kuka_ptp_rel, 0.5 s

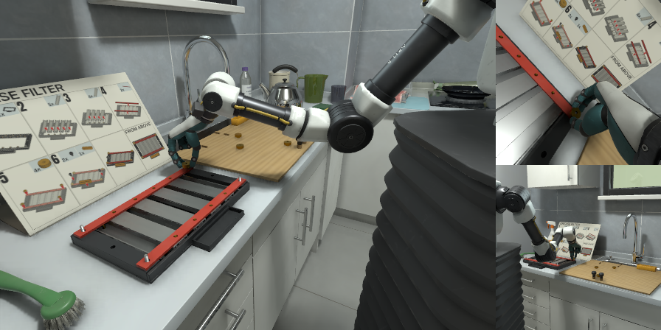R joints 27 13 83 6 -72 11, 580 -341 46, 0 1 -100, 98 -21 0, 17, tips 15 31 124, 24 63 125, 6 62 125, -10 40 62, -21 40 56. Torso joints 356. Base. Camera 396 349 359, 2 -90 -43, -100 -1 -2

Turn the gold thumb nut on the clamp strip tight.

PTP_REL {A1 12.27, A2 -9.85, A3 -23.81, A4 -33.88, A5 -14.89, A6 57.97}
GRIP(1.5)
SET_thumb({thumb_x 0.2, thumb_y 1.0, thumb_z -0.4})
SET_index({index_x -0.5, index_y -1.1, index_z 0.0})
SET_ring({ring_x 0.1, ring_y 0.4, ring_z -2.8})
SET_little({little_x -0.6, little_y 1.0, little_z -3.7})
